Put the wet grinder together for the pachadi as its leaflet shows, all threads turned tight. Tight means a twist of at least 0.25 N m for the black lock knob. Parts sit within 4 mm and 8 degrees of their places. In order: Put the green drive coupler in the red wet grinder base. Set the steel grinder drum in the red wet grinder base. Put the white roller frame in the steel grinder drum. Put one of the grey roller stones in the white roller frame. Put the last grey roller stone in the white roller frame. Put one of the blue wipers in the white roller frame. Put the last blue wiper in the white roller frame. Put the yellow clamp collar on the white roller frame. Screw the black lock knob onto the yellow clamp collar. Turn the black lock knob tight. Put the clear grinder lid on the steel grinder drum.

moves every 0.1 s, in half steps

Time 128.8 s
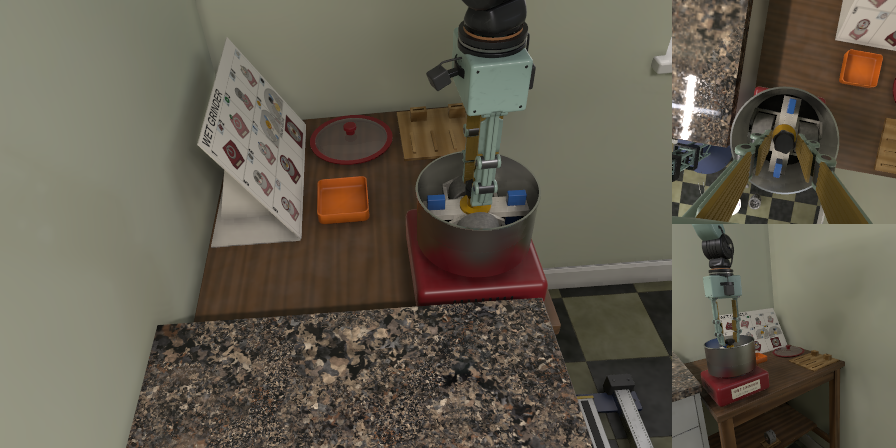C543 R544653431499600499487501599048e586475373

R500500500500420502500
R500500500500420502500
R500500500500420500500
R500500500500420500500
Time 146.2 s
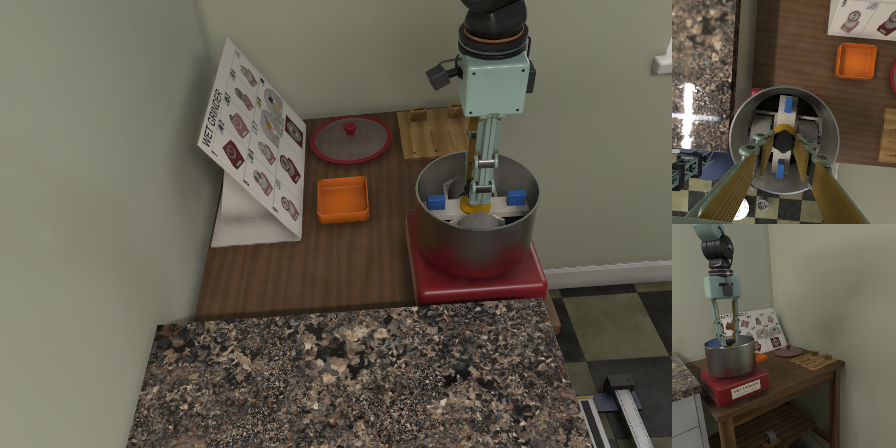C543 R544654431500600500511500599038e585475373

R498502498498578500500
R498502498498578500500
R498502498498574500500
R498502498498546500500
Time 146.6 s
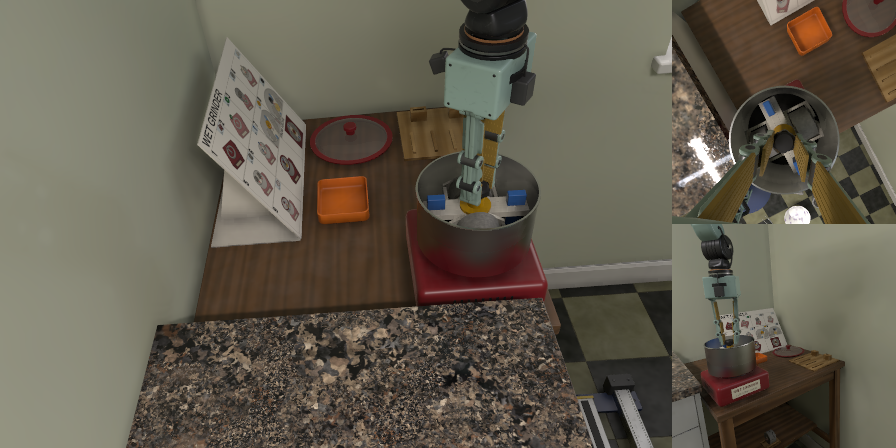C543 R544654431499600500562500579038e585475373

hold
R498502500498502500500
hold
hold
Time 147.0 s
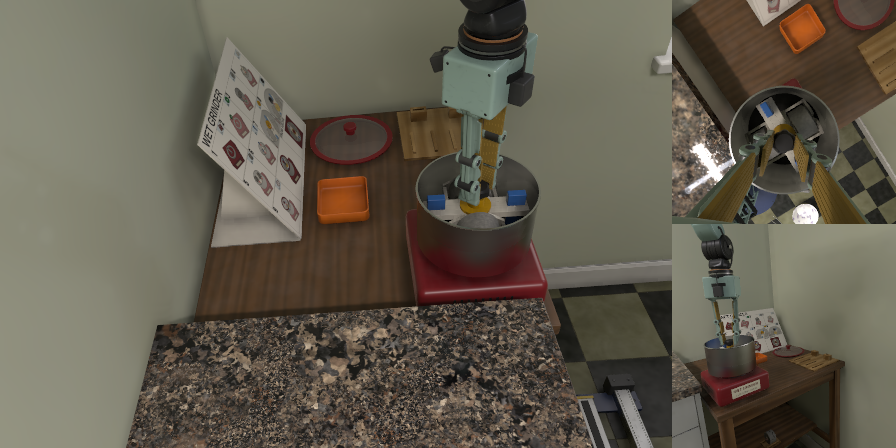C543 R544654431500600500564500576038e585475373

R500500500500500500500
hold
hold
hold
R500500500500500500510
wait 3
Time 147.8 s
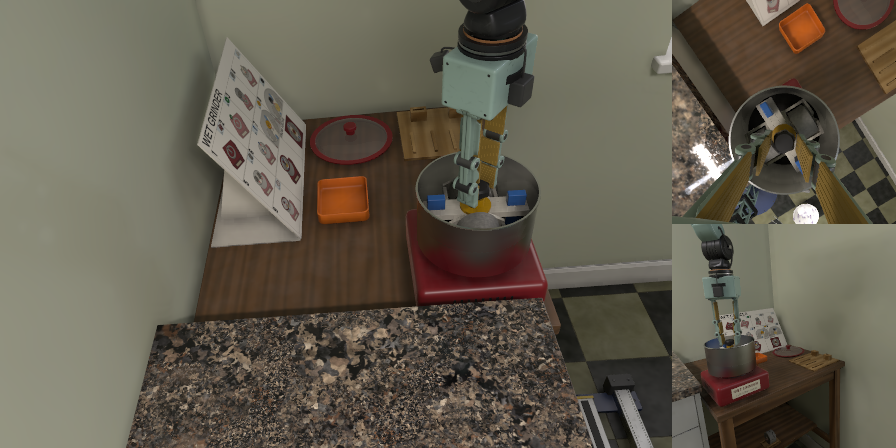C543 R544654431500600500565500576049e585475373

R500498500500498500500
R500500500500476502500
R498502500500450502500
R498502500500438500500
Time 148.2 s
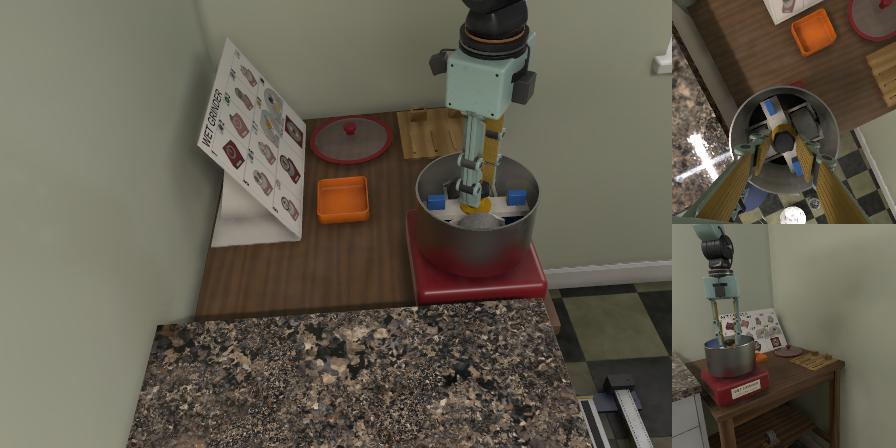C543 R544654431499600500550501587048e586475373

R498500500500434500500
R500500500500426500500
R502500500500422500500
R500500500500420500500
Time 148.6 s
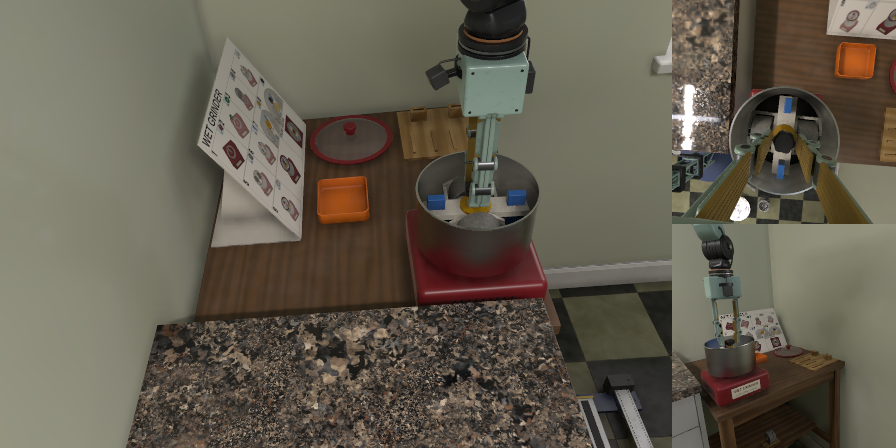C543 R544654431499600499497501600048e585475373

R500500500500420500500
R500500500500420502500
R500500498500420502500
R502500500500422500500
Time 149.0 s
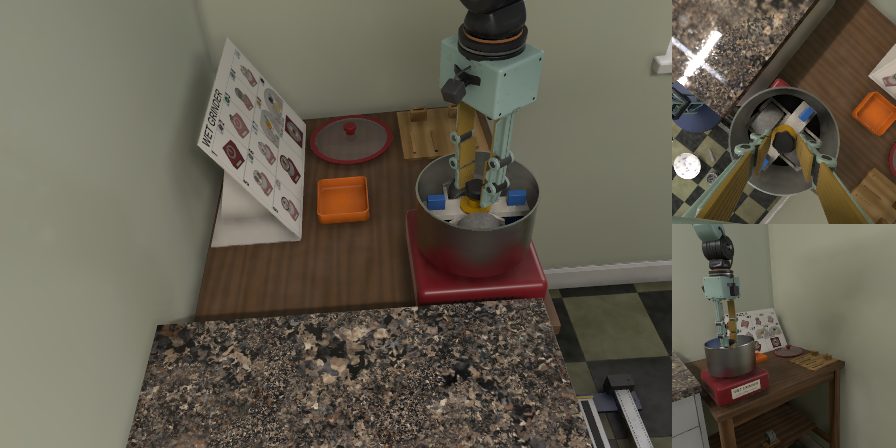C543 R544654431499600499440500580048e585475373

R500500500500420500500
R498500500500418500500
R500500500500418500500
R500500500500418500500
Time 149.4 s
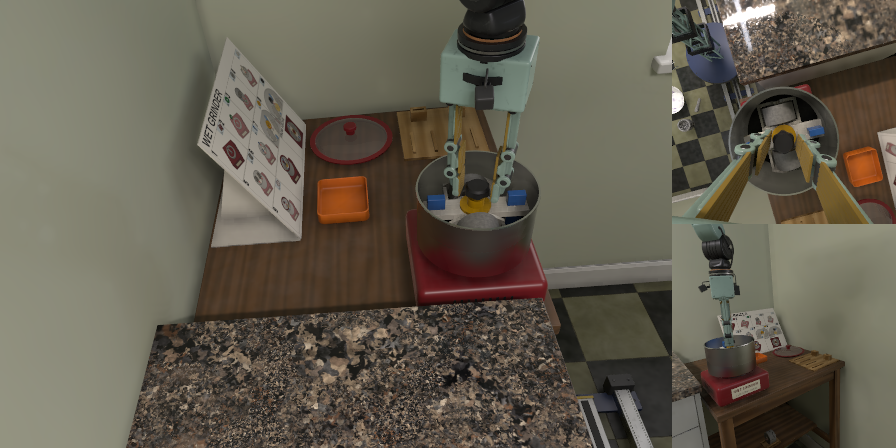C543 R544654431500600499405500531048e585475373

R500500500500418500500
R500500500500418500500
R500500500500416500500
R500500500500416502500
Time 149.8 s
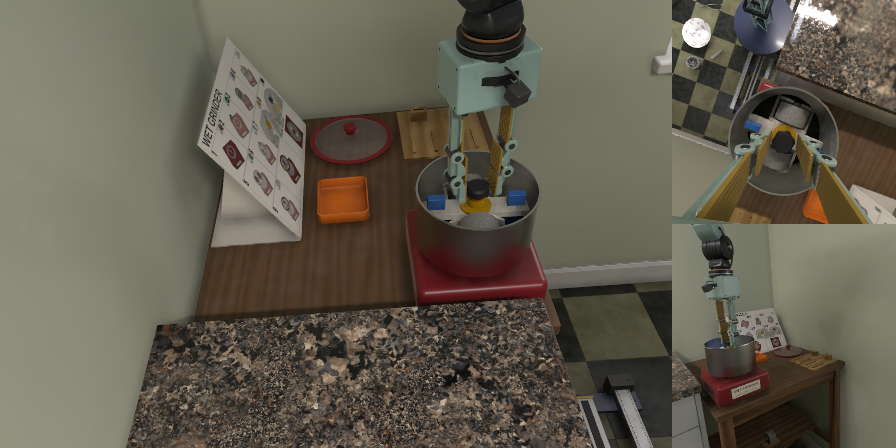C543 R544654431500600499405500468048e585475373

R500500500500418502500
R502500500500420500500
R500500500500420500500
R500500500500422500500
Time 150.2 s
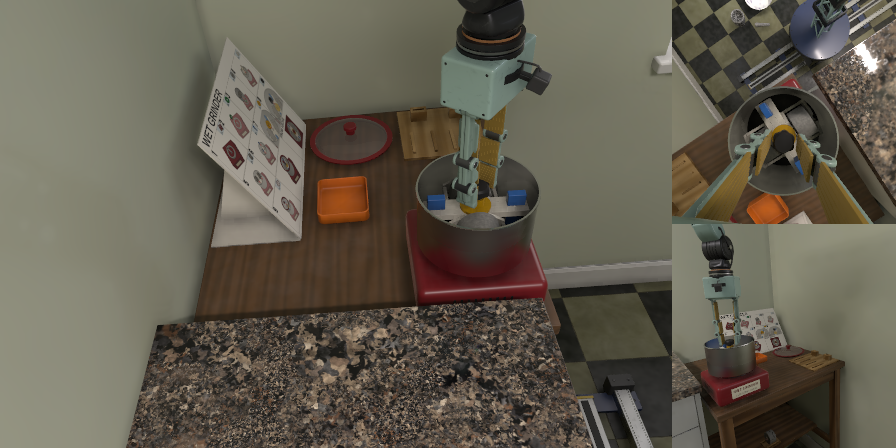C543 R544654431500600499441499419048e585475373

R500500500500422500500
R498500500500420500500
R500500500500420502500
R500500500500420502500
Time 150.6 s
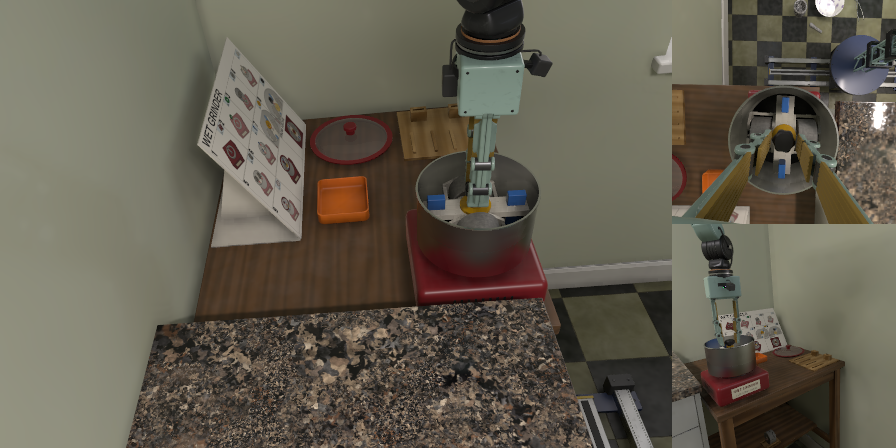C543 R544654431500600499497499400048e585475373

R500500500500420502500
R500500500502420500500
R502500500502422500500
R500500500500422500500
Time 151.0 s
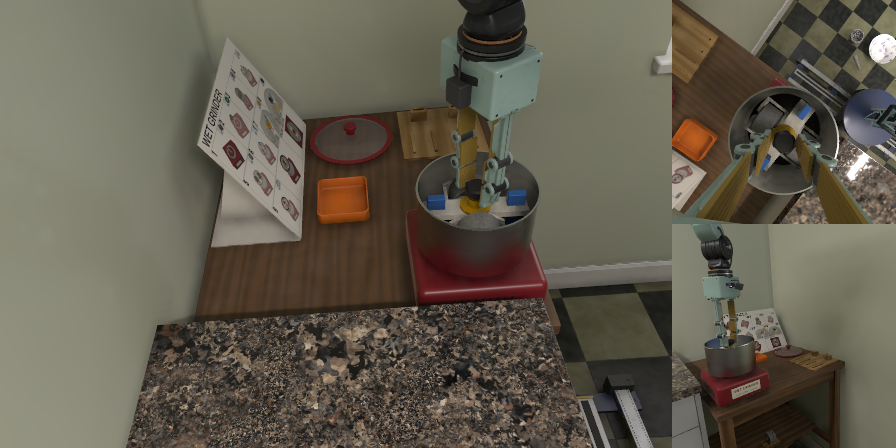C543 R544654431500600500555500416048e585475373

R500500500500420500500
R500500500500420502500
R500500500500420502500
R500498502500420500500
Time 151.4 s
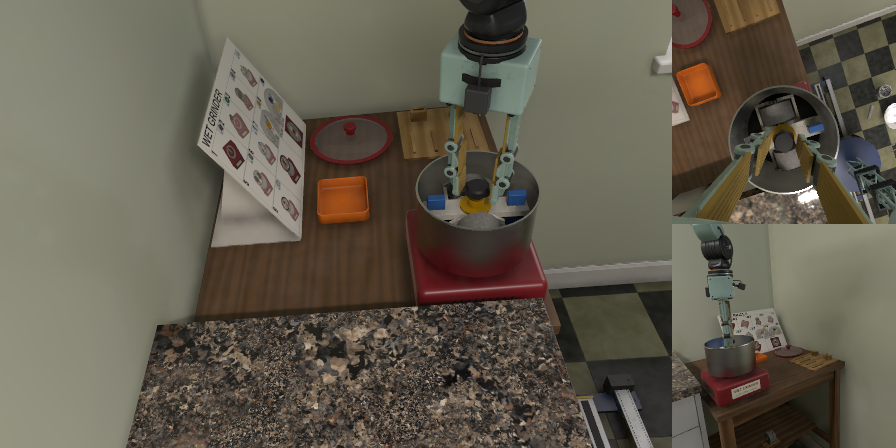C543 R544654431499600500593501463048e585475373

R498500500500420500500
R498500500500422500500
R502500500500422500500
R500500500500442502500
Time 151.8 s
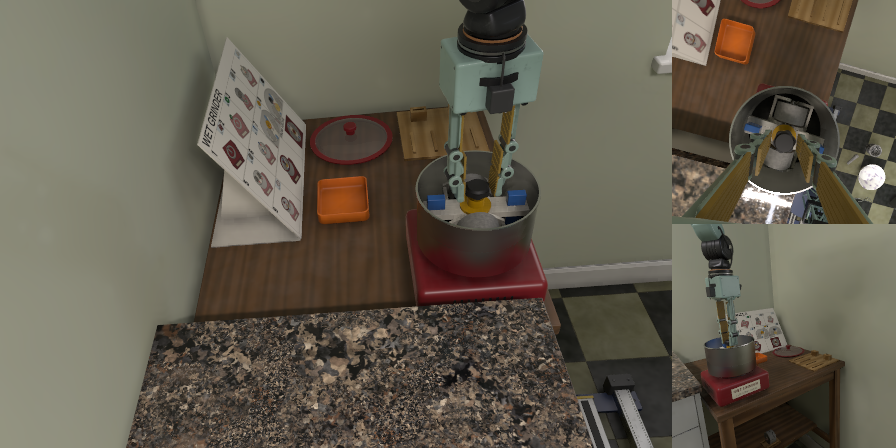C543 R544654431500600500598500522048e585475373

R500500500500474502500
hold
R500500500500500500476
hold
